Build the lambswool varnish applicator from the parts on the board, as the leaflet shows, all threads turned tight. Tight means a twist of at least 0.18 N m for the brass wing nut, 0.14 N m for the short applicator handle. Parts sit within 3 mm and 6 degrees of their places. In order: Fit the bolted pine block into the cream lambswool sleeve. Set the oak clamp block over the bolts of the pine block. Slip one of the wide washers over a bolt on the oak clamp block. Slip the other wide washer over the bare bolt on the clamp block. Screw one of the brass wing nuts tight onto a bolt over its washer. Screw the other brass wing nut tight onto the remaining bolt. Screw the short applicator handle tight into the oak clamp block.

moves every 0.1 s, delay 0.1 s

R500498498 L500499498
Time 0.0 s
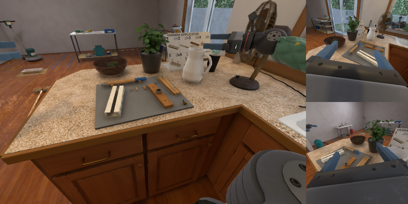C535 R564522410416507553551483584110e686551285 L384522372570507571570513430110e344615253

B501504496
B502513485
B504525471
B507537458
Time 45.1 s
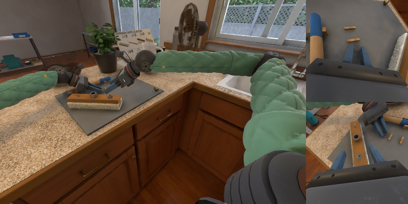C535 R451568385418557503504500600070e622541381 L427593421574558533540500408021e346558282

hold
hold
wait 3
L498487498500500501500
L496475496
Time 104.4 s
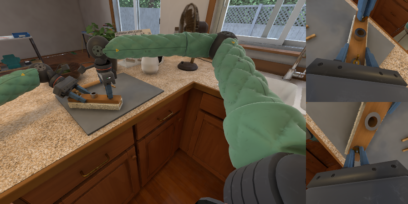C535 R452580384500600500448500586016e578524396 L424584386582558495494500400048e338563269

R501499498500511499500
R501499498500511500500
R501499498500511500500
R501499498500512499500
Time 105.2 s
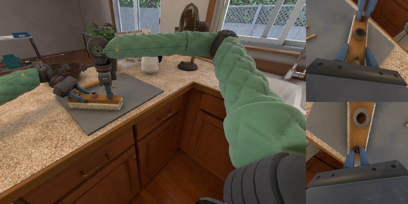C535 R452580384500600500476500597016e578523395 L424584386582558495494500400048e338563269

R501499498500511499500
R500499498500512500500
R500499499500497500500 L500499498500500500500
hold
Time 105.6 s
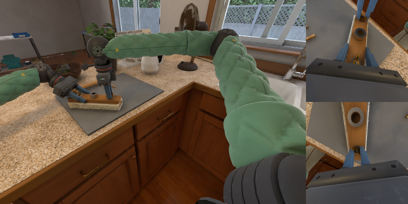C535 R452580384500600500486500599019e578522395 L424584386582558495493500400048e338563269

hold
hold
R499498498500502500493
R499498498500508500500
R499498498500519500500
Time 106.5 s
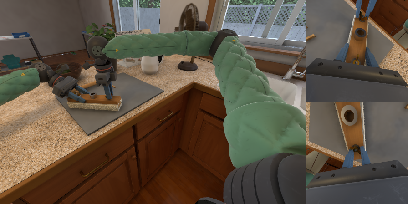C535 R452580384501600499488501599019e578523396 L423584386581558493492500400048e338563269

hold
hold
R500499499500500500500
hold
hold
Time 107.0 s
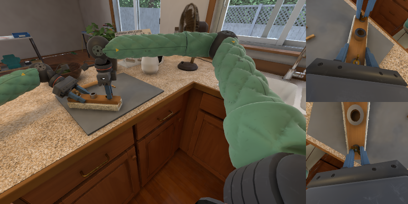C535 R453580384501600498486502599019e578524396 L423584386581558493492500400048e338563269

hold
R500499499500500500500
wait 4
R500498499501501500524
hold
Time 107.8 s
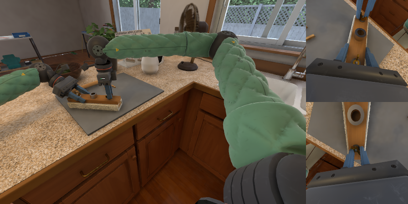C535 R453580384501600497486503599018e578524396 L423584385581558493492500400048e338563269

hold
hold
R500492498501501500500
R499479499502502500500
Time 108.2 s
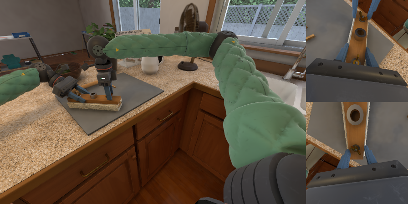C535 R453580384501600498487502599042e578523395 L423584385581558493492500400048e338563269

R499463500502500499504
R499449501501496497500e488479497
R499441502501494496500e485475496
R499438502501493496500e484474495
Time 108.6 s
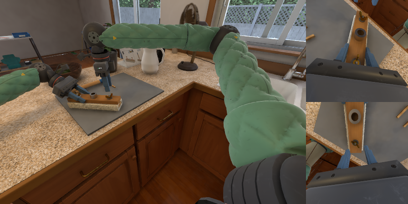C535 R452566384503600500485500599046e577517394 L423584385581558493492500400048e338563269

R500438505501493496500
R498438510501492496500 L501498499
R495447520501492498500e483474493
R489459535500492502500e485475492
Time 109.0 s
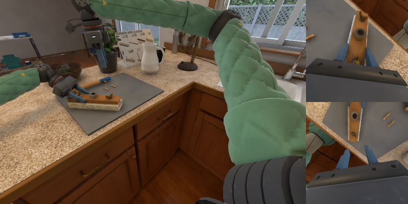C535 R452539388508600502475500597046e572506391 L424584385581558494492500400048e338563269

R486473548499492505500e484491498
R485488555498492507500e482508506
R483497558497493508500e479516509
R482500559497493509500e476519510
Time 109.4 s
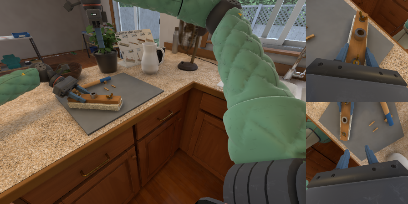C535 R447527407502600501463500593046e568500390 L424584386581558494492500400048e339563270

R482500558497493509500e473518509
R482499556497493509500
R483501555496494509500
R483505555495494510500
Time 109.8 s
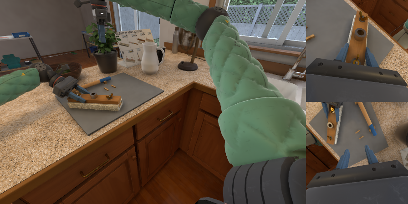C535 R438527435488599493452501588046e556507393 L424584385581558494492500400048e338563269

R483514550494493513500
R484530541491492516500
R488544527488492518500
R491553512487492519500e492552511
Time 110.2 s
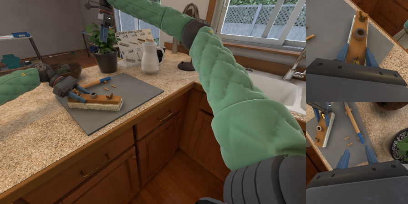C535 R432533454473594481444501583046e549516396 L424584385581558494492500400048e339563269

R495557503487493519500
R497556498486494518500
R496555497485494517500
R496554498485494516500
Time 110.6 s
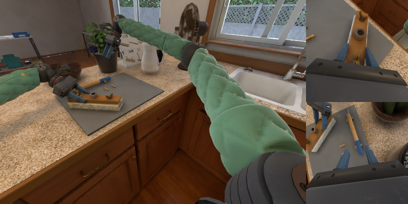C535 R429560457450575456434500575046e552544400 L424584385581558494492500400048e338563269

R497547498486494514500
R498535498489496511500
R499522497493497507500
R500508497
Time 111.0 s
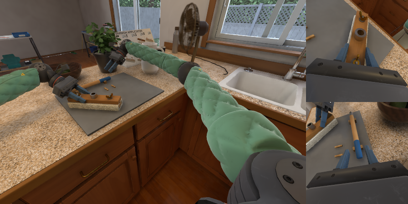C535 R428578457442556440429501570046e550558400 L424584385581558494492500400048e338563268

hold
R500497498500500500500
hold
hold
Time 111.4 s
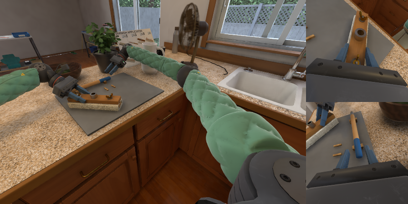C535 R428581457442553438428501569046e549561400 L424584385582558494492500400048e338563268

R495505493
R491512489501499500500
R491518489e483509499
R494518492501499501500
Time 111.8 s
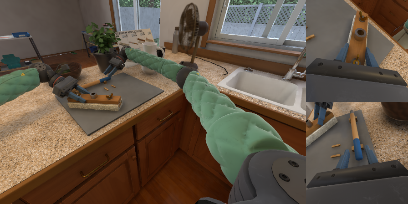C535 R425586454442553438427501568046e549563400 L424584385581558494492500400048e338563269

R497517495
R499514497
R500507498
hold
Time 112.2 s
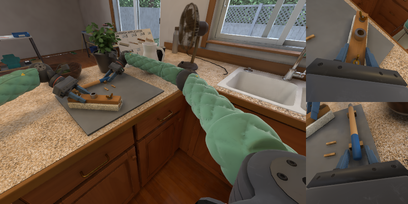C535 R424592453442553438427500568046e549565399 L424584385581558494492500400048e338563269

R500498498500500499460
R500498498500500499460
R500498498500500500460
hold
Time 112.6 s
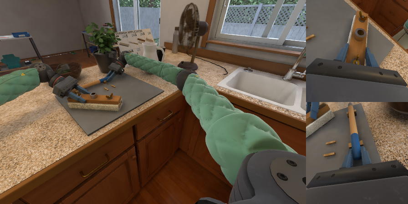C535 R424592453442553438427500568023e549566399 L424584385581558494492500400048e338563269

hold
hold
R501485500501500499500
R503470501502499498500
R508456504505498496500
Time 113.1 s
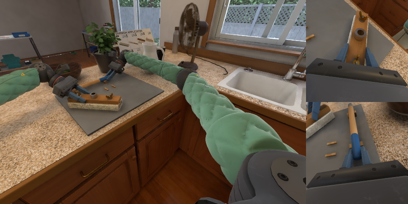C535 R425589454443555438426500568023e549565399 L424584385581558494492500400048e338563268

R512450507508496493500
R514443509511495491500
R514443509513494490500e471454497
R515443507514494489500e472452495
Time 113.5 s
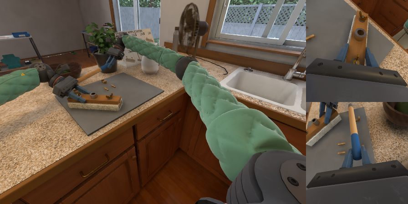C535 R431565458456571445422500562023e545545400 L424584385581558494492500400048e338563268

R514441504515494489500
R512442501515494489500
R511443498516494489500
R511443493517493489500
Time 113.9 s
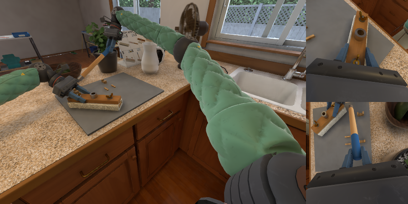C535 R436544460471586457417500556023e542529398 L424584385582558494492500400048e338563269

R512444486518493489500
R514447479520492489500
R514453471521492489500e508464489
R513460463521493490500
